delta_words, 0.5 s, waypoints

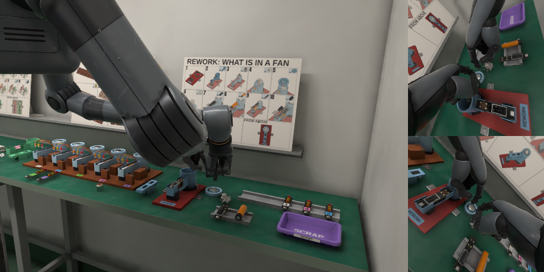R 42 337 815, -2 99 -13, 24 14 96, 0, tips 35 77 94, 30 110 121, 6 40 65, -13 38 60. L -43 336 895, -13 99 -4, -95 -13 -28, 0, tips 35 -77 94, 30 -111 120, 6 -40 65, -13 -38 59. Base. Camera 418, 1 23 97, 100 -2 0

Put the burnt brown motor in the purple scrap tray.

R left 72 up 33 away 47 tipaway 0t500499500i500500500m500499501r500500500 L left 66 up 33 away 43 tipaway 0t500500500i500500500m500500500r500500500 B500500500
